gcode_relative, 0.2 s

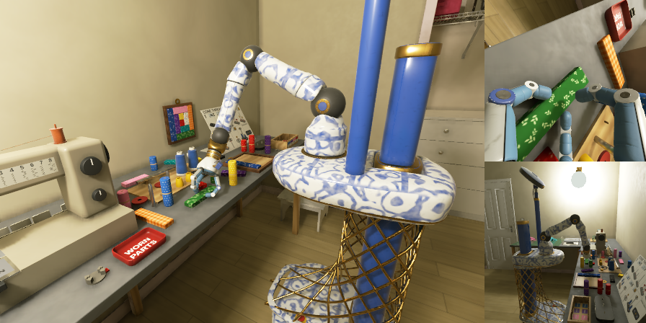R 459 249 24, 0 64 -76, 87 38 32, 40, tips 0 -31 133, 22 12 131, -24 15 133. Base. Camera -111 838 437, 50 -80 -34, -86 -52 -4

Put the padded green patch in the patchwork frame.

G91 G1 X0.0 Y0.0 Z4.0 A0.0 B0.0 C0.0 S11.1
M100 (thumb) 0.0 3.6 -2.1
M100 (index) -4.2 -2.5 -2.8
M100 (middle) 4.9 -2.6 -3.1
